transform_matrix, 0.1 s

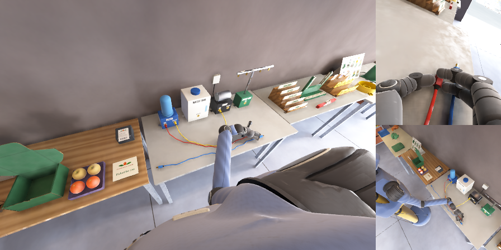R 505 -805 15, -4 -81 -58, -96 -14 26, 7, tips 0 -18 159, 15 6 160, -15 17 160. Base. Head -24 49. Camera 124 -36 890, 60 -26 -76, -41 -91 0
matrix: 0.288 -0.957 -0.037 0.505 -0.565 -0.138 -0.813 -0.805 0.773 0.255 -0.581 0.015; gripper: 0.007; thumb: 0.000 -0.018 0.159; index: 0.015 0.006 0.160; middle: -0.015 0.017 0.160
base: 0.000 0.000 0.000
head: -0.418 0.856

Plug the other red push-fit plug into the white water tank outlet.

matrix: 0.286 -0.957 -0.036 0.506 -0.565 -0.138 -0.814 -0.805 0.774 0.253 -0.580 0.014; gripper: 0.000; thumb: 0.000 -0.010 0.155; index: 0.015 0.002 0.157; middle: -0.015 0.011 0.157
